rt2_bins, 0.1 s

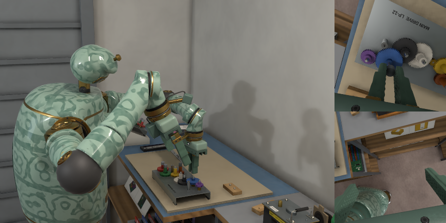R 399 -293 315, 39 14 -91, 34 -94 0, 110. L 473 84 113, 0 1 -100, -50 86 0, 14. Base. Camera 363 -1293 680, 1 97 -24, 100 -1 0

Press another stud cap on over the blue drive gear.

0 128 128 128 128 128 128 0 128 128 128 128 128 128 255 128 128 128
